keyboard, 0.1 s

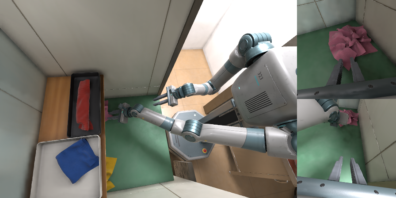R 157 939 391, -66 75 -4, -5 0 100, 26. L -156 1026 306, -72 69 6, 7 0 100, 26. Base. Camera 1850, 11 91 40, 99 -12 0

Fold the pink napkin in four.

-
